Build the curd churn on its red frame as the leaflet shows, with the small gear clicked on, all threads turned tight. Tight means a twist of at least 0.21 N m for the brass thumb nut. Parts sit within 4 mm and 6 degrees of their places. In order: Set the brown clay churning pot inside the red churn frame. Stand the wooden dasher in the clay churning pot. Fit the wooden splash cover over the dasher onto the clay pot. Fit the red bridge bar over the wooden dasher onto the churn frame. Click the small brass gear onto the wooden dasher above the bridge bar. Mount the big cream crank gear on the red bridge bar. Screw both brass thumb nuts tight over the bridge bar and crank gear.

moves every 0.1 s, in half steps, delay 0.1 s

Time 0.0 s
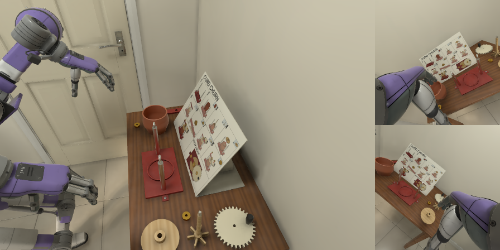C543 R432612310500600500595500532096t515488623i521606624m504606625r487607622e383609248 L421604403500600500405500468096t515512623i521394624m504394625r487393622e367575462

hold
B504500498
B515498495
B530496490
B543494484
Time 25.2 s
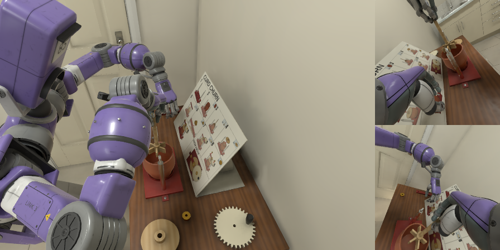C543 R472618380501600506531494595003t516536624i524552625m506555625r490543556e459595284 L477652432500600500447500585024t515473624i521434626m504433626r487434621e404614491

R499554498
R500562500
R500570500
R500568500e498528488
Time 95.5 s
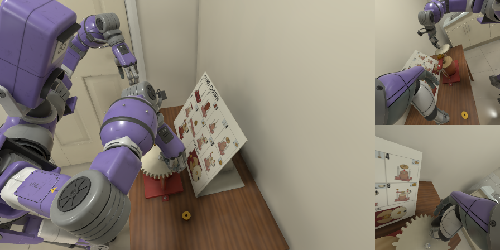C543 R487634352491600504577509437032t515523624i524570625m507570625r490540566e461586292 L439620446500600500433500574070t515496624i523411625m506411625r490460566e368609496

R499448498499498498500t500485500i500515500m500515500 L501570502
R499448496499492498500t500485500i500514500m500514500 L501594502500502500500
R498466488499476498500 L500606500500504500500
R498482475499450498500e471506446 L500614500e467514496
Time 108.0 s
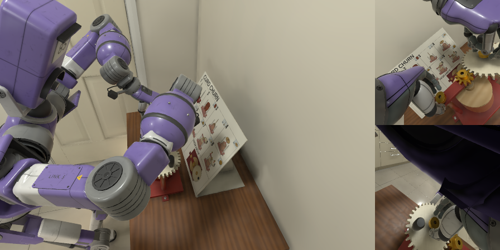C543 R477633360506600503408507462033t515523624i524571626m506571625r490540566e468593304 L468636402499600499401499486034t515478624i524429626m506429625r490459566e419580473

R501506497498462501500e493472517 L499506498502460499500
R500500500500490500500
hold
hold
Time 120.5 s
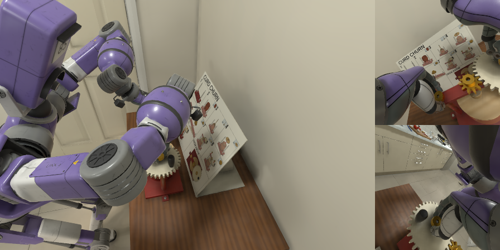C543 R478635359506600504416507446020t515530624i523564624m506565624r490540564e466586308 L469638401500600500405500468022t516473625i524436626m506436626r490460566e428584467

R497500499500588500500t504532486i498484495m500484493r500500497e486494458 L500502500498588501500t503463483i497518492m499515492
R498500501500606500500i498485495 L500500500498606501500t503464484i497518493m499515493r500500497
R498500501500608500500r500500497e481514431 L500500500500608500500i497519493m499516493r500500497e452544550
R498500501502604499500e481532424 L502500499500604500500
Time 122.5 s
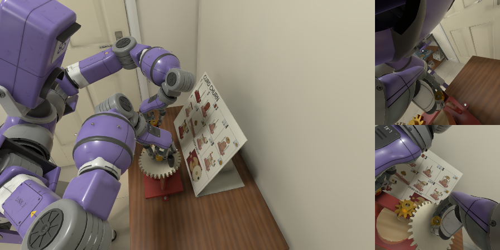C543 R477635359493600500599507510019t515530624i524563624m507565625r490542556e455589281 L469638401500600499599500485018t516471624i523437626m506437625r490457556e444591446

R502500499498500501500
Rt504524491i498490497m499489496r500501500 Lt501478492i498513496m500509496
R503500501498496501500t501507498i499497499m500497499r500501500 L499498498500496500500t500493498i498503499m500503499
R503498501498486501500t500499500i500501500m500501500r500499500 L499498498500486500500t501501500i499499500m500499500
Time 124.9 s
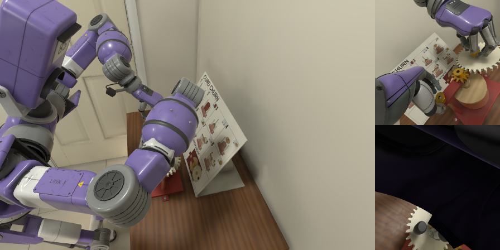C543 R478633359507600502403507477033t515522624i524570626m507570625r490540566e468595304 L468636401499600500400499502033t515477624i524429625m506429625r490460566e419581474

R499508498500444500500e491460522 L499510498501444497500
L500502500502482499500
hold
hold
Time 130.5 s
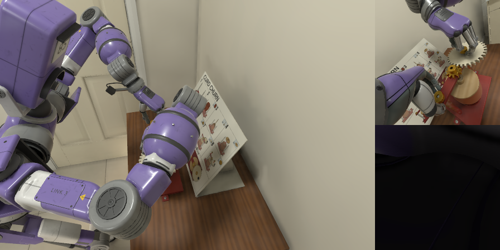C543 R478635359506600500401506509033t515523624i523571625m506571625r490540566e468603299 L469638401500600500406500534033t515477624i523429625m506429625r490460566e411574475

Rt500508500i500492500m500492500 L500500500t500493500i500506500m500507500
R499502498t500503500i500499500m500499500 L499500498t500494500m500505500e505508503
Rt501514497i499493499m500494498r500500499 Lt500492498i500503499m500503499r500500499e506510504
Rt503525491i498489496m499490495r500500497 Lt502480494i499507498m499507497r500500497
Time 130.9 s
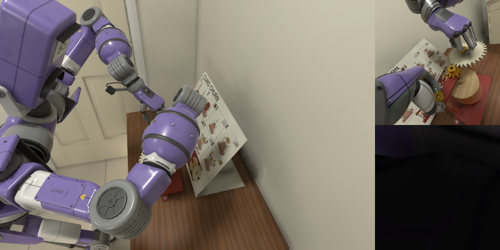C543 R478635359506600499401507509025t515526625i524566625m506567625r490540566e468603299 L469638401500600500406500534024t515473624i523434625m506434625r490460566e411575476

Rt504535485i498483494m499484493 Lt503469488i498513496m499513494
Ri498485495r500500497 Lt504467486i498514495m499514493r500500497
Rt504533486i498485495m500485494r500500497 Lt504467486i498516495m500515494r500500497
Lt504467486
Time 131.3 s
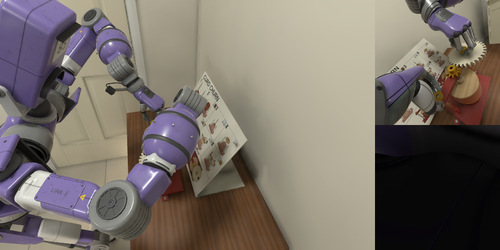C543 R478636359506600499401507509019t515530624i524563624m506565624r490540562e468603299 L468638401500600500406500534019t515470624i523435624m505436624r490460563e411575476

R498500501500506500500r500501497 L502498499500508500500r500500497
R498500501500516500500t503533485r500501497 L502498499500516500500r500499497e500520513
R499500503500530500500 L501498497500528500500e505542521
R498500501499542498500r500501498 L501500497500542500500e509560527
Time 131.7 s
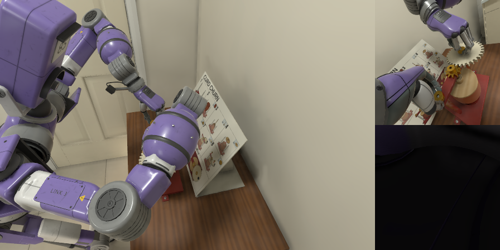C543 R478636359506600498402507517019t515530624i524563624m507565624r490541558e467603297 L468638401500600500409500541019t515471624i523436625m506436624r490459559e411580479

R498500501501564497500 L501500497500564500500r500499498e513582532
R499500503502584499500 L502500499498584501500
R499500503502596499500t503531487i498487496r500501499 L502500499498596501500
R501500502500596500500t502525491i498490497m499489496e459494434 L501500497498596501500t505466485r500499499
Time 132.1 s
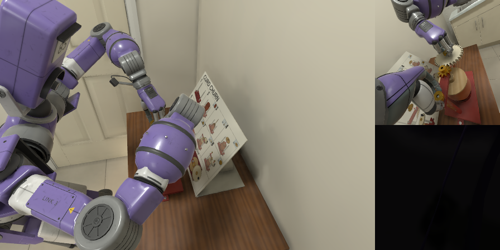C543 R477636359505600495423507563019t515530624i524563624m507565624r490542557e462603285 L469638401499600500440499580019t515471624i523436625m507437624r490458557e415594483

R501500502500596500500t503529488i498489496m499487495r500501499 L499500498498598501500
R501500502502594499500t503528489 L499500498498598501500
R501500502502596499500t504524491i498491497m499489496e458486451 L499500498498598501500e562524454
R501500502502594499500 L499498496500596500500t501467485i498516494m499513494
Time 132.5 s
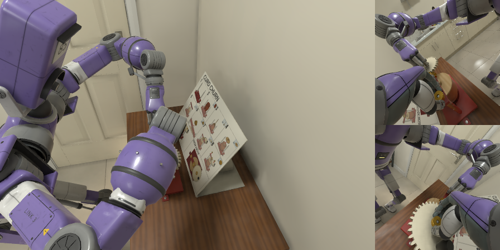C543 R477636359502600492474508596019t512530624i524562624m507565624r490543556e455602276 L469638401500600500497500600019t518470624i523435625m506437624r490457556e422601479

R503500501502580499500t508527490i497490497m499487495 L499498496500582500500
R503500501502566499500t509531487i497488496m499485494 L497498499500566500500e542504456
R503500501500556500500t510534485i497487495m499484493 L497498499500556500500t497467486m500511495
R503500501500554500500t511534485 L497498499501556502500
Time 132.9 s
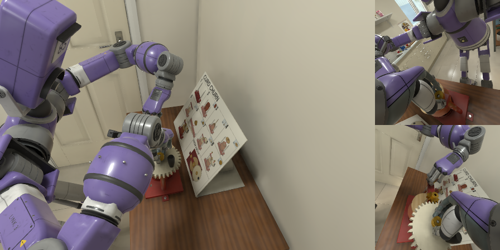C543 R477636359498600494531507595018t510530623i524562624m507565624r490543556e449599270 L469638401500600500554500584017t521470623i523435625m505439624r490457556e433603469

R504500501500554500500t513533485e497480505 L497498499501556502500t495468486i498517494e530488458
R504500499500554500500 L497498499500554500500
R504498499498554501500 L497498499502554499500t492468486
R504498499498554501500t516533485m499483493 L497498499503552501500e523496461
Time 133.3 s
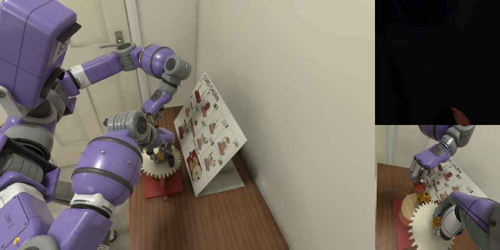C543 R477636360496600496565506576018t508531623i524561624m507565624r490543556e449596270 L469638401500600499582500557017t523469623i523435625m505439624r490457556e440602461

R504498499497536499500 L497498499501536502500t490469486
hold
Rt517534485 Lt487469486m501509496
R502500499500502500500 Lt486469486
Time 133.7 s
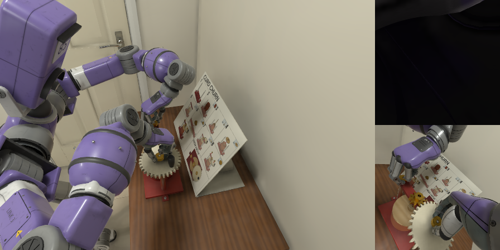C543 R477636359495600496582506558018t511530623i524562624m507564624r490543556e450593272 L469638401499600499593501536016t524469623i522435625m504440623r490457556e443602456

hold
Lt484469485
R501498502t511528489i498488496m499488495 Lt491473489i499514495m501507497
R501488502t504511497i499496499m499495498 L498488501t494490498i500506499m501503499
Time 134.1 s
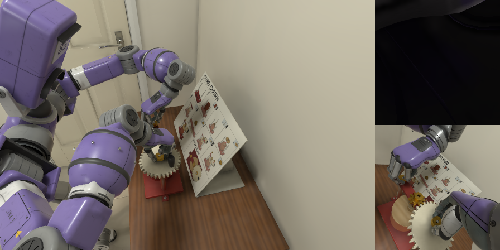C543 R477636359495600497582506557018t512530624i524563624m507564624r490543556e450594272 L469638401499600500593501536016t523469624i522435625m505440624r490457556e443602456

R500476500498500501500t500499500i500501500m500501500 L498476501502500499500t500501500i500499500m500499500
R500472500498484501500t500499500i500501500 L498470501501486497500t500501500
R498474501498462501500t500499500i500501500m501502500 L498474501499464498500t501501499i499499499m500499499
R498490501499430503500t500494500i500505500m500505500r500499502 L499490503500432500500t500504500i500497500m500497500r500500501e465492552
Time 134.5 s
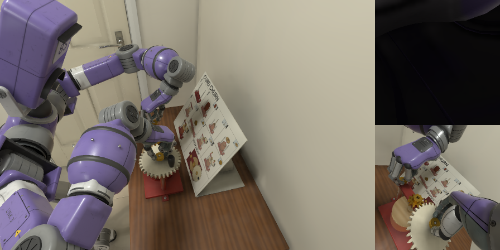C543 R477631359495600495577507564020t513529624i524564624m506565624r490543556e449593272 L469634401500600500590500543018t523470624i522434625m505439624r490457556e441600457

R500500500499404503500t501494500i500506500m500505500r500499505 L501500502501404502500t496507501i501494501m501492501r500501505e447490573
R500508500500390500500i500505501m500504501r500499505e516540503 L501506502500388500500t494506501i501497501m501493501r500503506
R500516500502388499500t502498501r500499505 L499514503498388501500t494504500i501499500m501495501r500502507
R499522498500420500500r500499505 L501522502498420501500t495501500r500501505
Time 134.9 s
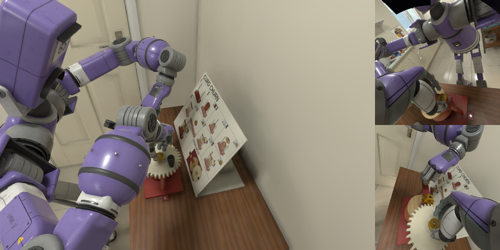C543 R477631359498600493528508596031t513523624i524569625m507570625r490542560e451598271 L469634401500600501551499586030t520476624i523429626m505432625r490459560e433598469

R500522500500468500500i499500500r500499504 L500522500497468499500m501499500
R501516497r500499503 L499516498r500500502
L500506500500498500500m500499500
R500502500500500500500
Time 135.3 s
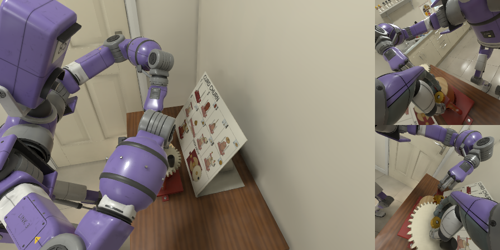C543 R477635359501600493492507599033t515522625i524570625m507571626r490541565e454603273 L469638401500600500517500599032t516477624i524430625m506430625r490460565e426600476

hold
Rt500503500i500499500m500498500 Lt500498500i500501500m500501500
Rt500507500i500493500m500495500 L500502500t500493500i500507500m500507500
R500502500i500490500m500495500 Lt500496500i500503500m500503500
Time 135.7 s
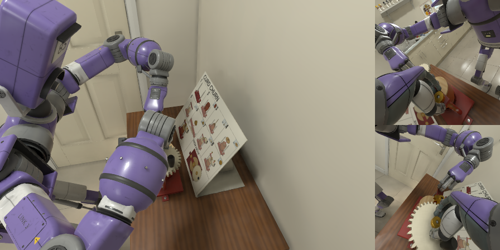C543 R477635359501600493492507599028t515525625i523569625m507569625r490540566e454603273 L469638401500600500516500599028t515475624i524432625m506431625r490460566e426600476

Rt500506500i500495500m500495500 Lt500488497i499505499m500505498r500500499
Rt500501499m500495500 Lt502476492i499509497m500509496r500500497
Rt501506498i500497499m500498499 Lt504465485i498516495m499515494
Rt502520494i499490497m499493497r500500498 Lt504468486i498515495m499513495r500500497
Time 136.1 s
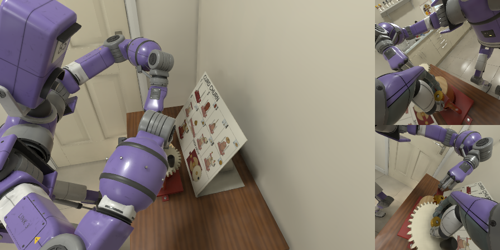C543 R477635359501600493492507599023t515526625i524564626m507565626r490540566e454603273 L469638401500600500516500599020t515470624i523435625m506436624r490460564e426600476

Rt503533488i498484495m499487494r500500497 Lt504467486i498517495m500514495r500500497
Rt503528490i498487496m499489495 L501498497
Rr500500497 Lr500500497
Rt504528490i497486496m500488495r500500497 Lr500499497
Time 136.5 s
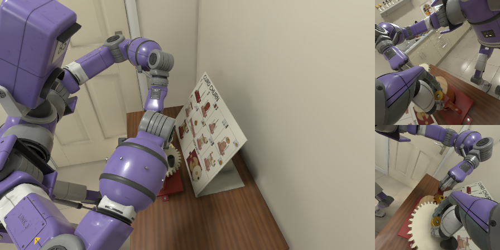C543 R477635359501600493492507599019t514529624i524562625m506564625r490541563e454603273 L469638401500600500516500599018t515470624i524436625m507437624r490460561e426600476

R500502500500506500500t504529489i497485495m500487495 L499500498500506500500
R500502500500514500500t505533487i497484494m499486494r500501497 L499500498500516500500e509496490
R500502500498526501500t506535485i497483493m499485493 L499500498500526500500t504466485i497515494m499513494r500499498
R502502499498536501500t506534485r500501497 L499500498500536500500
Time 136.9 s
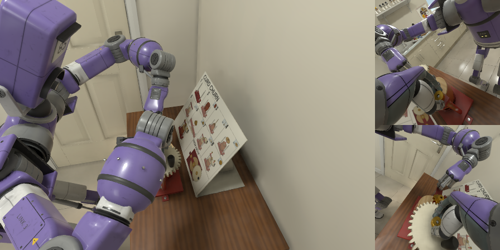C543 R477635359500600493499507600019t513529624i524562625m506564625r490541559e453603273 L469638401500600500524500597018t517470624i524436625m507437624r490459558e427600475

R503502501499546498500t507533486i497485494 L499500498500546500500
R504500499499550498500r500501498 L499500498500550500500
R506500498500554500500 L497500499501554502500t499467485i497517494r500499499e533498461
R506500500500554500500t510532487i498487495r500501499e489480493 L497500499501554502500
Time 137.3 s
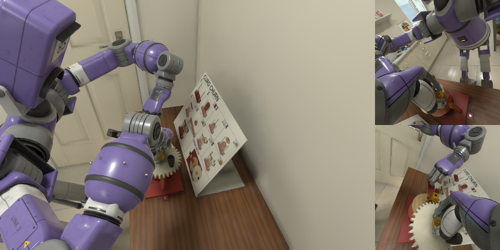C543 R477636360497600493531507595018t510529624i524560625m507566625r490542557e451601270 L469638401500600499554500584017t522469624i524435625m506439623r490458556e432602470

R506500498499554498500 L496498499500554500500t494468486m500510496
R504500499499554498500t512531487 L496498501500554500500t491468485m500508496
R504500499499538498500t514531488 L496498501501538502500t488468485
Rt516530488 Lt486469486i499519493
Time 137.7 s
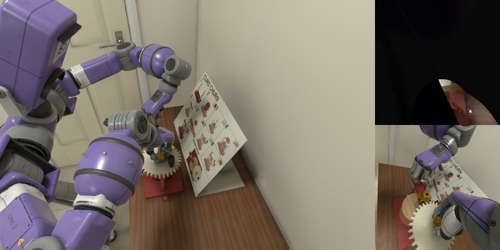C543 R477636360495600495563507577017t507530623i525559624m507565625r490543556e449598270 L469638401500600499580500560015t527468623i522434625m504441623r490457555e439602462

Rt518530489 L498498501
Lt486470486i499517494m501511495
R504500499500504500500t519529489i496489496m499485494 L499498498502504499500
R504500499500522500500t520528489 L499498498502524499500t485470486i498516495
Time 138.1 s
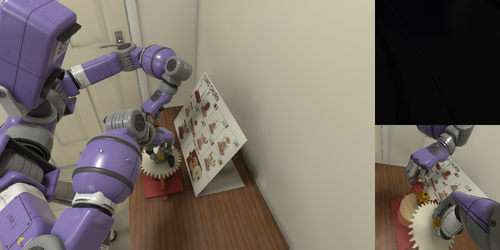C543 R477636360496600495565507576017t507530623i525559624m507565625r490543556e450598270 L469638401499600500582501557015t525468623i524436625m505438624r490457555e440602461

R503500497500546500500t521528489i496490496m498486494 L499498498500546500500t484470486i497515495
R503500497500542500500i497489496 L501498497500540500500e516498471
Rt510528489m498483493 Li498511496m501514494
Rt492515493i499491496m500485494 Lt485472487i499510496m500516493
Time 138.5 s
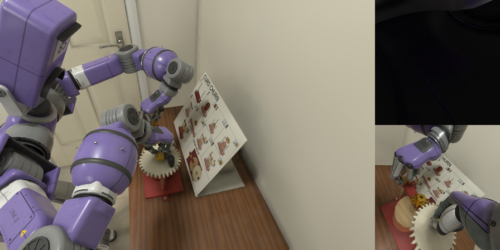C543 R477636361495600497580506559000t527548618i523556623m505563624r490543556e451596272 L468638402499600500593501538013t522466623i523440624m505435625r490457555e442602457

R502500489t491509496m500487495
Rt494509496i498489496m500486494 L503498490499502498500
R502490493t494503499i499493498m499490496r500500501 Lm501518491
R499478498498500501500t492488504i500503500m500499499r500499505
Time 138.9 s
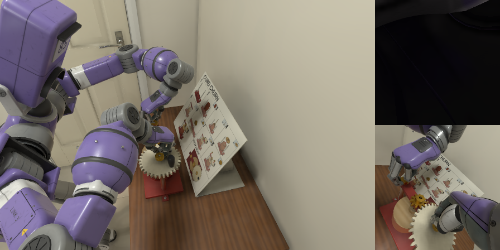C543 R477635361494600496581507559000t527550618i523557624m507562624r490543556e451595273 L468638402499600500593501537012t522465623i524440624m505435625r490457555e442602457

R499476498498486501500t490475506i501512501m500507500r500496507
R500480494500466500500t490475506i501514502m500509501r500497507 Li498509497m499517493
R501488489500444500500t493482503i501510501r500499505
R502496489500428500500t497493501r500501503e490518482
